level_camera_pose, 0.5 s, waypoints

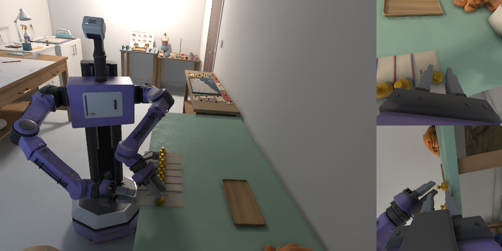R -153 682 678, 100 0 -9, 0 100 0, 30. L -44 652 687, 67 71 -22, -31 0 -95, 32. Base. Camera 715, 5 45 89, 99 -11 0
R462671420600500491500600500030 L489663422567571478469500405032 B500500500

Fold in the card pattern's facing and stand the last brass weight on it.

R444670419600500491500600500030 L480650436555583489481499402074
